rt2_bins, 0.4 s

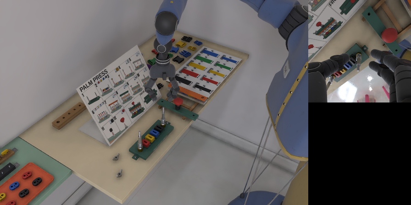R 611 -199 157, 0 4 -100, -98 -20 -1, 46, tips 0 -35 176, 15 34 178, -15 34 178. Camera 604 997 1156, 3 -76 -65, -100 -3 0

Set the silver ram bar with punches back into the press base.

0 103 78 114 126 128 186 178 128 128 128 128 128 128 128 128 128
